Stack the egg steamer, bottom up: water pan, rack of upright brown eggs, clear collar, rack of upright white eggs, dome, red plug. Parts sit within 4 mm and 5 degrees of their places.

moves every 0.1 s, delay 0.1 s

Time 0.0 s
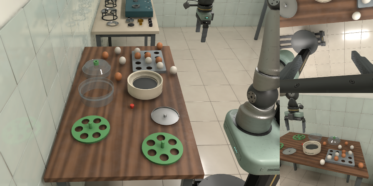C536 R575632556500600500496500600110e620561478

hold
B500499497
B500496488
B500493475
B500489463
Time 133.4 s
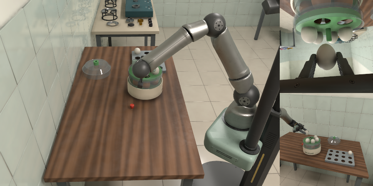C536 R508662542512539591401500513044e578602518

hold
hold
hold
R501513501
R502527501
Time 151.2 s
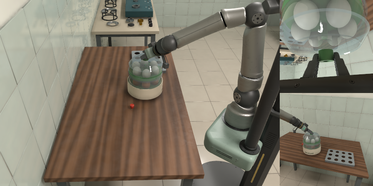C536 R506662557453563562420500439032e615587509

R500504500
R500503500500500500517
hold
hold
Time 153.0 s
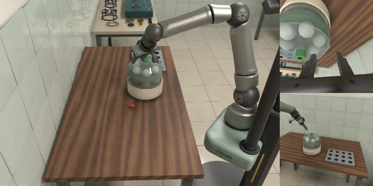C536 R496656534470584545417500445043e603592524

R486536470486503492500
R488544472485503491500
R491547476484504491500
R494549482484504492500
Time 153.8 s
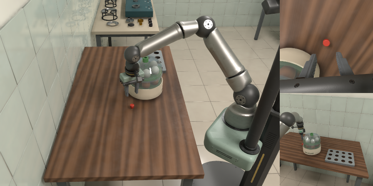C536 R489693516497600507412500453043e575613542

R500520498497500499500
R501509500
hold
hold
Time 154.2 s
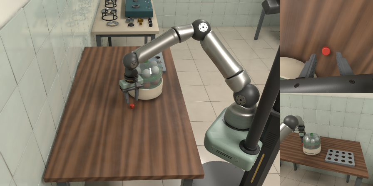C536 R490703515500600500411500454043e571618545

hold
R500504500
R500509499
R500515499
R501518500
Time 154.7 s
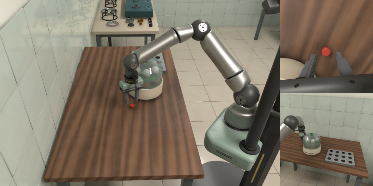C536 R490705515500600500411500454043e570619545

R500515500
R500510500
R500505500
R500502500
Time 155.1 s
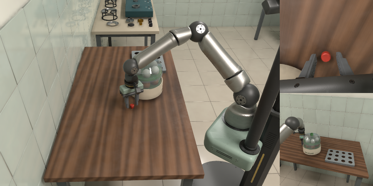C536 R490711515500600500411500454043e569621546

hold
R500500500500500500477
hold
hold
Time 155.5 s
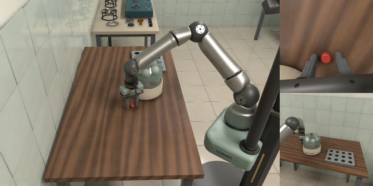C536 R490712515500600500411500454040e568621546

R500500500500500500497
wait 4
R500492500500500500496
R500482501
R501468502500502500500
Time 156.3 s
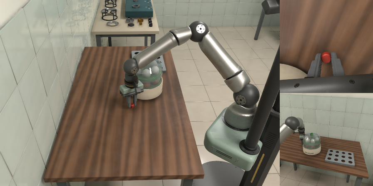C536 R490709515500600500411500454021e569621546

R501456503500503500500
R503449505500503500500
R505448509500503499500e516486497
R507449514500504499500
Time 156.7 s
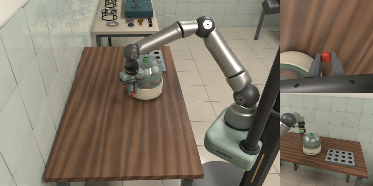C536 R491689517500600500409500458021e575614543

R508451519500504500500
R511454525500504500500
R514459530500504500500
R514470529500503500500
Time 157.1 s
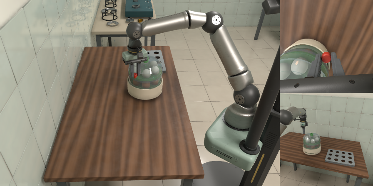C536 R495668527500600500407500463021e583608542

R513478527500502500500
R513483528500502499500
R515483532500503499500
R517484537500503500500
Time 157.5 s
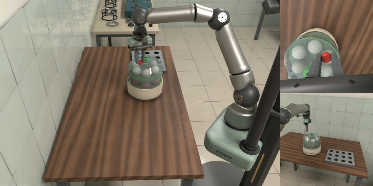C536 R500659538500600500406500467021e590605544

R518488538500503500500e516499510
R513497528
R507506516
R502506506
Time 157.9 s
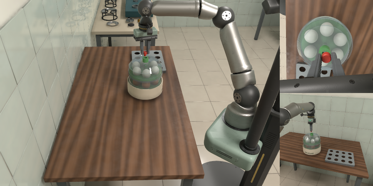C536 R507655554500600500404500470021e596604547

R501502502
hold
hold
R500505500500500500490
R500510500
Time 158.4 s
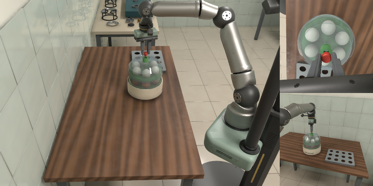C536 R507656555500600500404500470021e597604548

R500511500
R500509500
R500506500
R500505500
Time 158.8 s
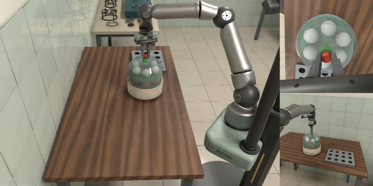C536 R507660555500600500405500470020e597604549

R500507500
R500509500
R500510501
R500513501
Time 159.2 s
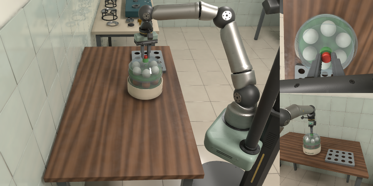C536 R507661555500600500404500470020e597604549

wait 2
R500505501
R500498501
R500496500
hold
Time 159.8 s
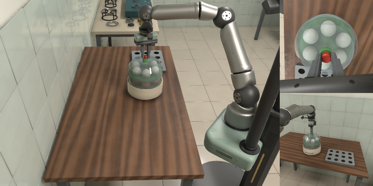C536 R507661555500600500405500470020e597605549

R500498500
hold
hold
R500502500
R500505500
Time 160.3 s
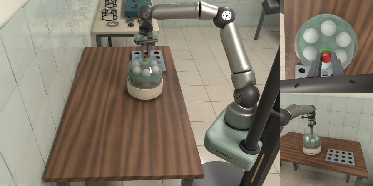C536 R507660555500600500405500470020e597604548

hold
R500501500500500500515
hold
hold
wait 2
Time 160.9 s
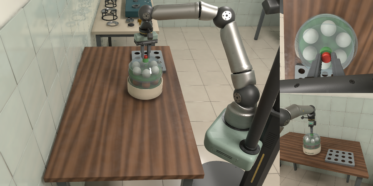C536 R507661555500600500404500470020e597604549

hold
hold
hold
R500495500
R500489500
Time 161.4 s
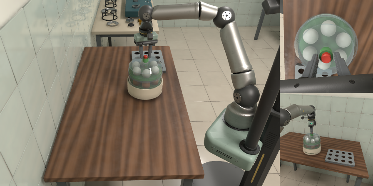C536 R507661555500600500405500470035e597604549

R500481500
R500474500500500500540
R500470499500500500540
R500471500500500500540
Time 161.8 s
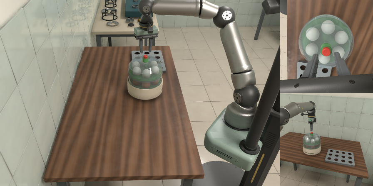C536 R507651555500600500404500470050e597604547

R500478500500500500514
R500487500
R500494500
hold
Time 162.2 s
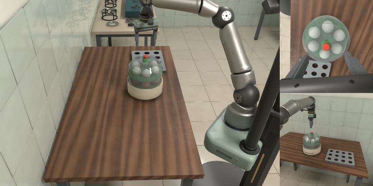C536 R507643555500600500404500470080e595603545

hold
hold
hold
hold
